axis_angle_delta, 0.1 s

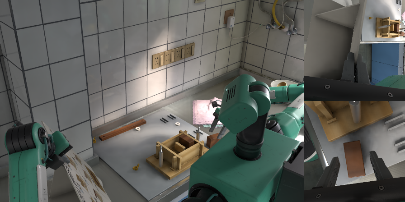R 412 -505 82, 18 41 -90, 92 -40 0, 57. L 441 363 430, 24 -57 -78, -31 -81 50, 3. Base. Camera -224 778 1048, 55 -67 -49, -77 -64 1

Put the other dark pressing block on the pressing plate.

right position: 0.1 0.4 -0.9
left position: 0.0 0.0 0.1; rotation: -0.99 0.10 0.00 0.3; gripper: 0.0
base: 0.0 0.0 0.0
